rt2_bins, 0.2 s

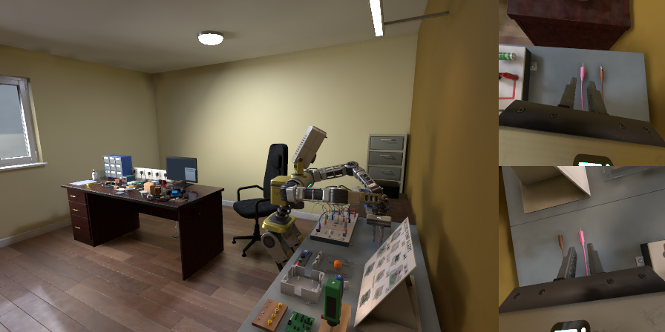R 512 -198 77, 0 -51 -86, -100 1 0, 22. L 511 188 89, 12 57 -81, 98 -21 -1, 22. Base. Camera 503 -1554 671, -46 87 -17, 89 46 -2

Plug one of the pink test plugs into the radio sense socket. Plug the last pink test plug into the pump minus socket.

0 130 128 122 126 129 128 205 131 131 115 131 127 132 205 128 128 128
